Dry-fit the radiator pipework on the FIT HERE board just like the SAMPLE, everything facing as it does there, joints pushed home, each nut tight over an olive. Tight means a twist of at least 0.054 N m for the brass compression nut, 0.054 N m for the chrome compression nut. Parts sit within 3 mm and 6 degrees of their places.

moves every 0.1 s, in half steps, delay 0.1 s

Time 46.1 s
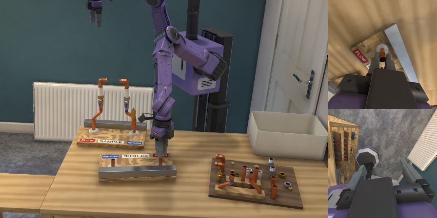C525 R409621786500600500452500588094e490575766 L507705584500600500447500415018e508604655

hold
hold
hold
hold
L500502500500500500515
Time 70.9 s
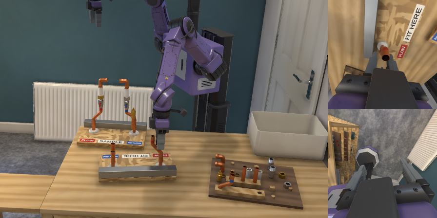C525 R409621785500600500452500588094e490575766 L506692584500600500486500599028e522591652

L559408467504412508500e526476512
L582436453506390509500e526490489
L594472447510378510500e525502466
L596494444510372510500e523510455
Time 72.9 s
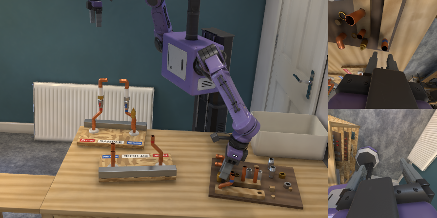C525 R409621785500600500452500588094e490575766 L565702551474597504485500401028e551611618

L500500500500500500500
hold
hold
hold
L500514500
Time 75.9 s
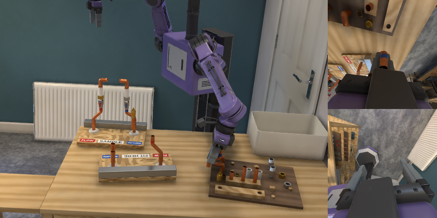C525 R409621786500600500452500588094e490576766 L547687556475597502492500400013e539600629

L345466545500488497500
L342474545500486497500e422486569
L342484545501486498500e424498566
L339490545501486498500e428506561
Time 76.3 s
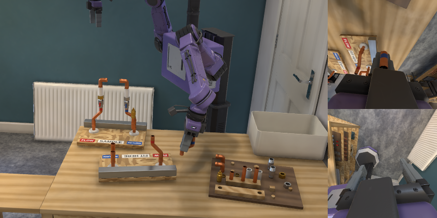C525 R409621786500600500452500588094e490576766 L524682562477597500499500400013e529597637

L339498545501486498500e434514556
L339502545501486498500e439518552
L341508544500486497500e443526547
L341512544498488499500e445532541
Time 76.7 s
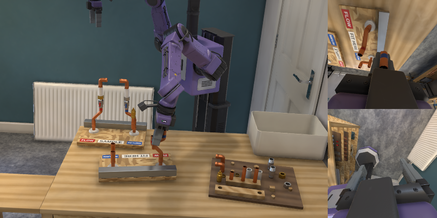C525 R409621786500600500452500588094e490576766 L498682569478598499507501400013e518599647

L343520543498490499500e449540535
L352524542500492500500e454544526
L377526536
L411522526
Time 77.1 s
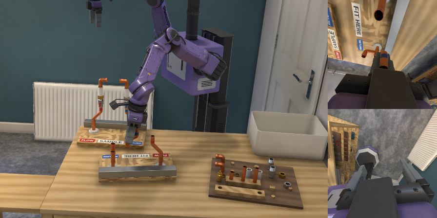C525 R409621786500600500452500588094e490575766 L470686577480598497513500401013e507607654

L449514515
L478506506
hold
hold
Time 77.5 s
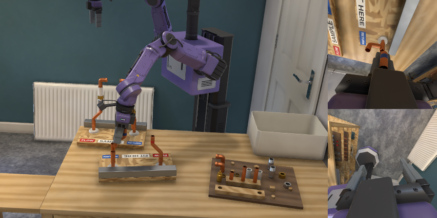C525 R409621786500600500452500588094e490575766 L464687578480598497513500401013e506609654

hold
L491506498
L484512498
L484520498
L490524497
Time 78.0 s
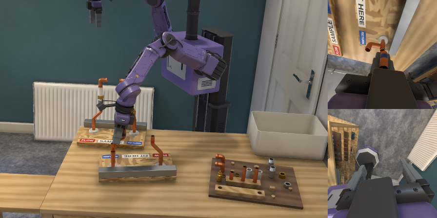C525 R409621786500600500452500588094e490575766 L462689578479598498513500401013e505611653

L497526498
L500526500
L502528501
L502532501
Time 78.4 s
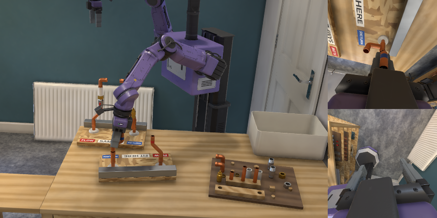C525 R409621786500600500452500588094e490575766 L461692578479598497513500401013e505612652

L500532500
L500526500
L500520500
L500522500500498500500
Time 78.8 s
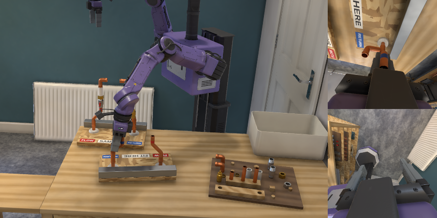C525 R409621786500600500452500588094e490575766 L461696578479598497513500401013e504614652

L500524500
L500522500
L500510500
L500500500
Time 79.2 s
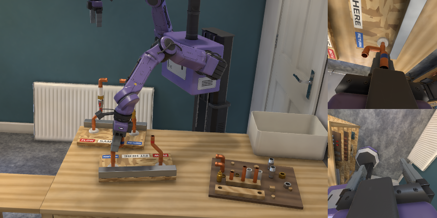C525 R409621786500600500452500588094e490575766 L461696578479598497513500401013e504614652

L500496500
Le498502503
hold
hold
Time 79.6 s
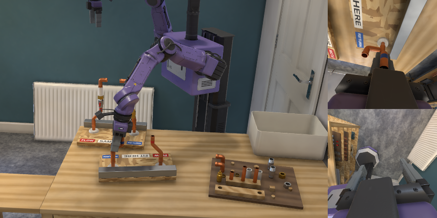C525 R409621785500600500452500588094e490576766 L461696578479598497513500401013e504614652

hold
hold
L500496500500500500515
hold
hold
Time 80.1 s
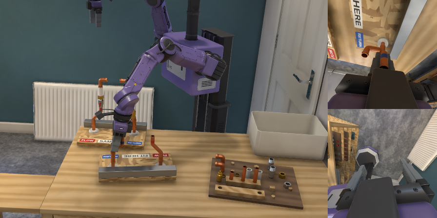C525 R409621785500600500452500588094e490576766 L461696578479598497513500401027e504614652

hold
L500496500
L500484500
L502460501
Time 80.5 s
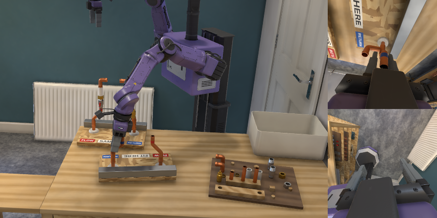C525 R409621786500600500452500588094e490576766 L461695578479598497513500401028e504614652

L502432501
L504402501500502500500
L511378498498506499500e522450511
L535372496498514496500e528444513
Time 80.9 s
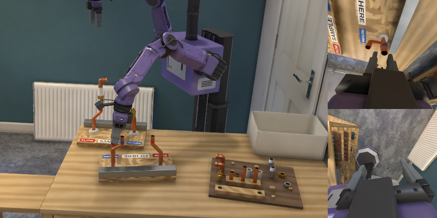C525 R409621786500600500452500588094e490576766 L462682578479598497512500401028e507607654

L570380492496522495500e535438513
L607406490498528493500e542438514
L638438485496532492500
L655472483497536490500
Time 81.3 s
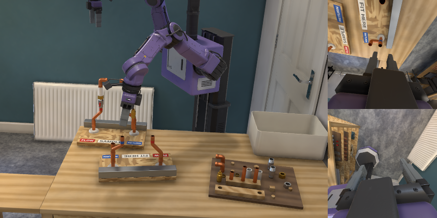C525 R409621786500600500452500588094e490575766 L473666577481598498501498400028e511600656

L660500482496538489500
L663522481496540489500e532472491
L662536483496542489500e528482486
L662546483496544489500e525490476
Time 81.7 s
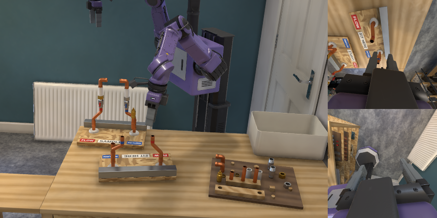C525 R409621786500600500452500588094e490576766 L499665574486599498480495402028e518592656

L659552483497544488500
L656558484498542489500
L653562484498542489500
L651568485497540490500e534510448
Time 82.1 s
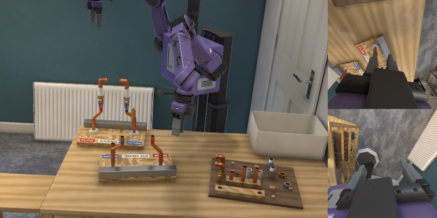C525 R409621786500600500452500588094e490575766 L524673571491600499456495410028e523591652

L649570483497540490500e534516443
L648574485498538489500
L645576483500536490500
L643580484499532492500
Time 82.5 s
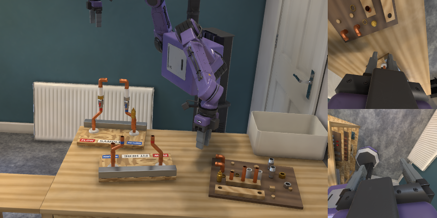C525 R409621786500600500452500588094e490575766 L549685569496600500437497422028e529592643

L639584483500528493500
L622578486499520494500e552538436
L594564490e540536450
L560542492
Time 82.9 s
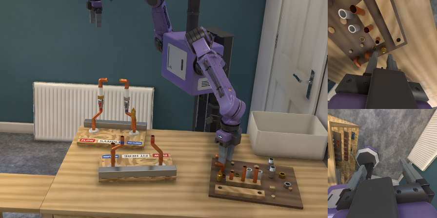C525 R409620785500600500452500588094e490575766 L572699566499600501425500433028e540599629

L531522498
hold
hold
L500500500
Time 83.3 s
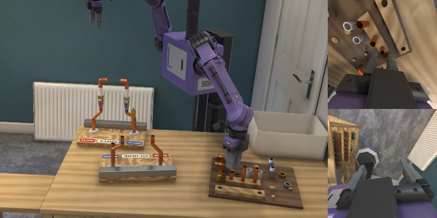C525 R409621786500600500452500588094e490575766 L576702566500600500425500433028e542601627

hold
L500504500
L500514500
L501530498
L501548498
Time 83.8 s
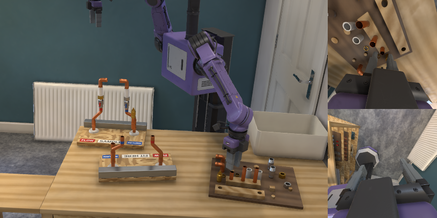C525 R409621786500600500452500588094e490575766 L576703566500600500425500433028e542601627

L501558498
L500554500
L500538500
L502522501
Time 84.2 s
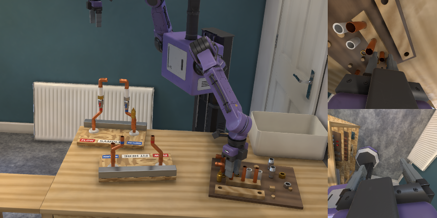C525 R409621785500600500452500588094e490575766 L576712565500600500425500433028e543605624

hold
hold
hold
hold
L500500500500500500472
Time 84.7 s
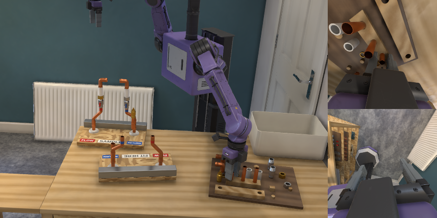C525 R409621786500600500452500588094e490575766 L576713566500600500425500433028e544606623

hold
hold
hold
L499492502
L499482502
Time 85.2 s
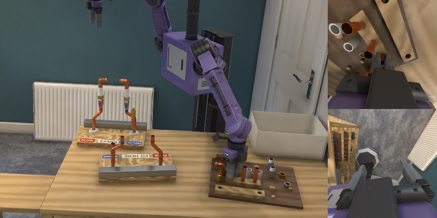C525 R409621786500600500452500588094e490575766 L576714566500600500425500433013e544606623

L497458500
L497430500
L483402503e477454541
L458384509500502500500e467446555
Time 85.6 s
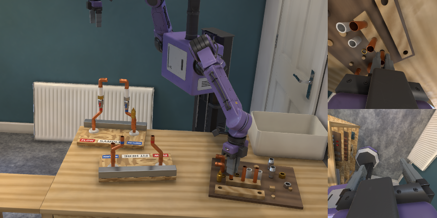C525 R409621785500600500452500588094e490575766 L576704566500600500425500433013e542601627

L428380516e452446569
L399386522
L379398525503502500500
L365410527
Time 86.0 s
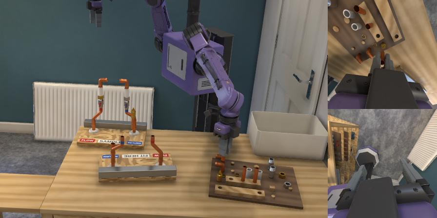C525 R409621786500600500452500588094e490575766 L562685568500600499425500434013e534593639

L357422529502504501500
L350432531e447484575
L346440533
L341448534502504501500
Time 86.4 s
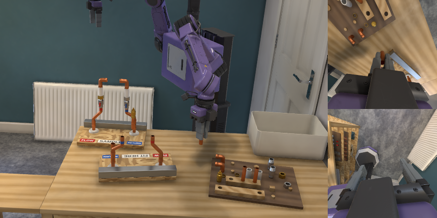C525 R409621786500600500452500588094e490575766 L541674572500600499424500435013e528589648

L339456533
L338462534502504501500
L338470534e460516537
L336478533500504500500
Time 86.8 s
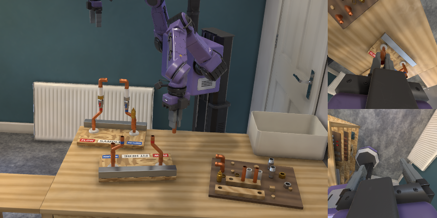C525 R409621786500600500452500588094e490575766 L516667577500600500423500436013e521589658

L335488535
L333498534
L336512533502502501500
L339528533500502503500e459554492
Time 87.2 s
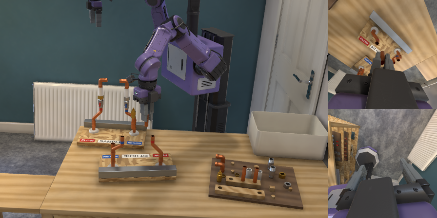C525 R409621786500600500452500588094e490575766 L485665583501600500422501438013e513595661

L350554531500502503500
L368582527
L399596522
L438590514
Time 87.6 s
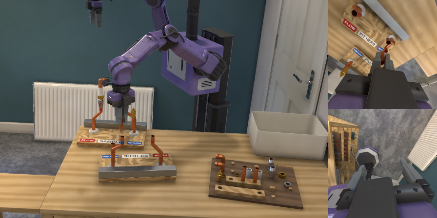C525 R409621786500600500452500588094e490576766 L465673588501600500421501438013e507603659

L471566506
L492538501
hold
L500504500
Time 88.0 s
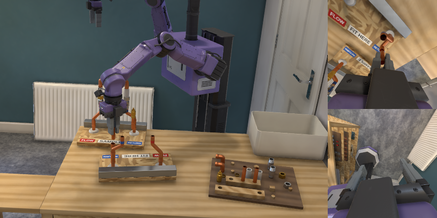C525 R409621786500600500452500588094e490576766 L460684589500600500421500438013e504610658

L500500500500502500500
hold
hold
L498506503
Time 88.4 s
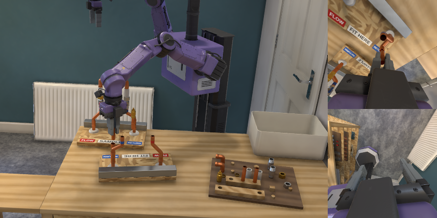C525 R409621786500600500452500588094e490576766 L459684589500600500421500439013e504610657

L495512506
L494520508
L496524505
L499526502
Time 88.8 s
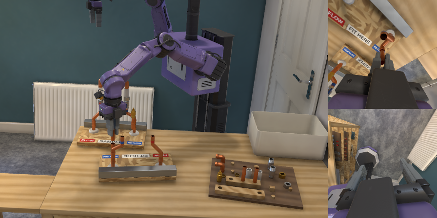C525 R409621786500600500452500588094e490576766 L459686590500600500421500439013e503611658

L500528500
L500530500
L500532500
L500524500e492514504
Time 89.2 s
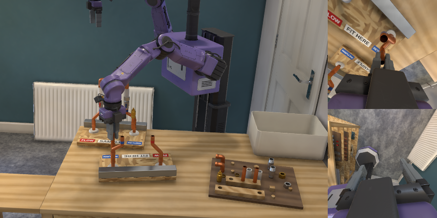C525 R409621786500600500452500588094e490576766 L459691590500600500421500439013e502613657

hold
hold
hold
hold
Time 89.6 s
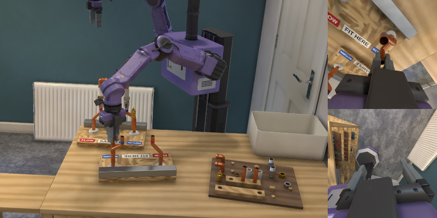C525 R409621786500600500452500588094e490576766 L459693590500600500421500439013e501614658

L500500500500500500521
hold
hold
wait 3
L500498500
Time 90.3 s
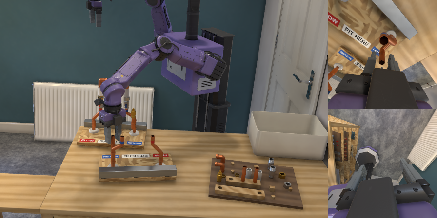C525 R409621786500600500452500588094e490576766 L459693590500600500421500439034e501615658

L500488500
L500474500
L500446500
L506422499500502500500
L532404494500516500500
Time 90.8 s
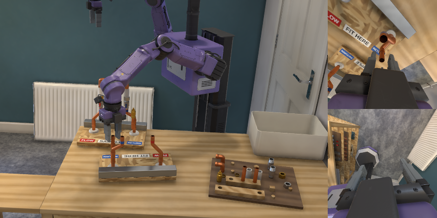C525 R409621786500600500452500588094e490576766 L459690590500600500421500439034e502613658

L564400488500536500500
L603414479500556500500e538430516
L627436472500570500500
L647462469501580498500
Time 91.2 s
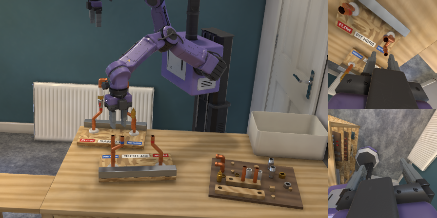C525 R409621786500600500452500588094e490576766 L466674588499600500412499452034e507603660

L654480467501588498500
L658498468501596498500
L659510466500602497500e553456479
L659520466500604497500e555464473
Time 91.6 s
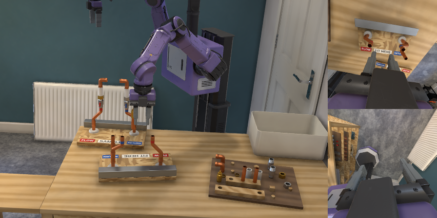C525 R409621786500600500452500588094e490576766 L490669583499600500400499497034e515593660

L658528468500606497500e558470466
L655538468501606498500e566476454
L653548469500604500500e571480448
L648556468500602500500
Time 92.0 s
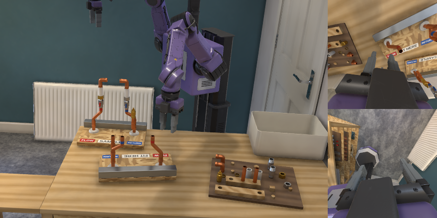C525 R409621786500600500452500588094e490576766 L519674577500600500420500560034e528586653

L648564468498598499500
L643574469498592499500
L639582471498586499500
L630590472498576499500
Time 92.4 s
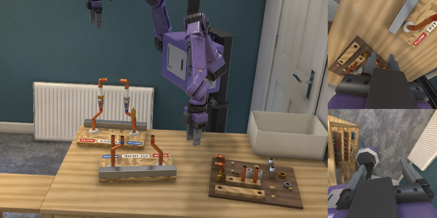C525 R409621786500600500452500588094e490575766 L543685572499600500463499593034e542586642

L621594475498564499500
L597582480498542499500
L570564487
L540538493e512520477
